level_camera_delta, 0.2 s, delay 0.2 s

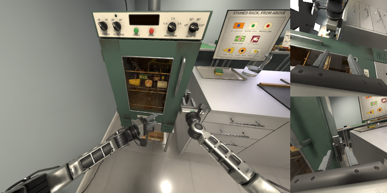R 263 403 444, 15 0 99, 99 1 -15, 40. L 56 452 337, 82 0 57, 0 100 0, 60. Base. Head 0 40. Camera 455, 0 64 77, 100 0 0

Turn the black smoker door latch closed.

R500500501500500500460 L500500500 B500500500 E500500
